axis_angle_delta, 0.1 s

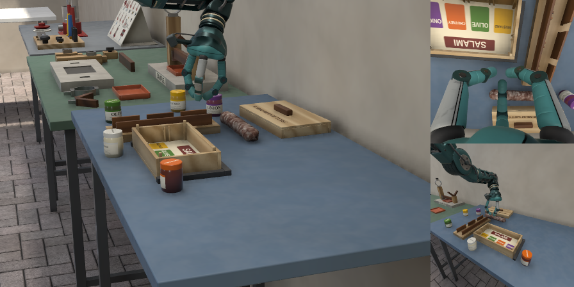R 489 126 124, -18 -6 -98, 12 99 -8, 18, tips 0 -20 150, 14 8 149, -14 8 149. Base. Camera 575 -1552 491, -3 96 -28, 100 3 -2

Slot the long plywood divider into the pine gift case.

position: -1.6 2.7 -0.2; rotation: 0.10 -0.05 0.99 9.1; gripper: 2.0; thumb: 0.0 0.1 0.0; index: -0.1 -0.1 0.0; middle: 0.1 -0.1 0.0
